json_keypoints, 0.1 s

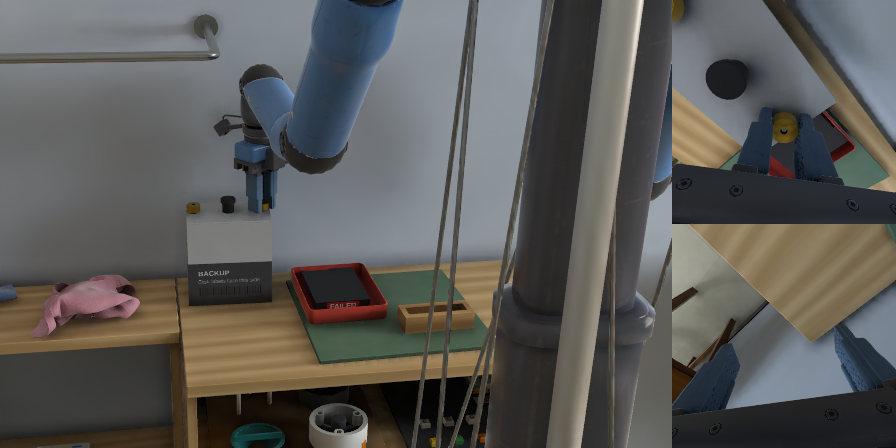R 567 -277 205, 10 -1 -99, 50 87 4, 94. L 610 306 180, 0 0 -100, 65 -76 0, 24. Base. Camera -1076 430 813, 92 -14 -37, -14 -99 3
{"right": {"points": [554.9, -275.4, 324.2, 539.1, -326.1, 202.4, 595.7, -227.2, 207.3]}, "left": {"points": [610.3, 305.8, 299.9, 624.8, 288.8, 179.9, 596.2, 322.8, 179.8]}, "base": [0.0, 0.0, 0.000]}

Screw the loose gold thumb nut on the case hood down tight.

{"right": {"points": [555.1, -275.5, 324.1, 539.3, -326.1, 202.3, 595.9, -227.3, 207.2]}, "left": {"points": [610.6, 305.9, 299.8, 620.9, 291.2, 179.8, 600.6, 320.5, 179.8]}, "base": [-0.2, 0.0, 0.000]}
